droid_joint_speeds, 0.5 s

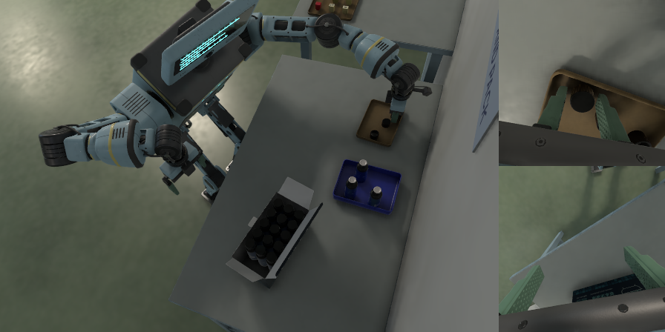R joints 27 128 31 123 132 -86 44, 371 -309 1034, 0 0 -100, 0 100 0, 110. L joints 133 31 -119 40 -66 81 29, 686 397 821, 0 0 -100, 39 -92 0, 40. Torso joints 299. Base. Camera 1026 -524 2136, -42 28 -86, 74 66 -14

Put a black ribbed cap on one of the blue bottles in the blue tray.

[0.01, -0.03, 0.00, 0.00, -0.01, -0.01, -0.03, 0.00, 0.00, 0.00, 0.00, 0.00, 0.00, 0.00, 0.00, 0.77, 0.000, 0.000, 0.000, 0.000]
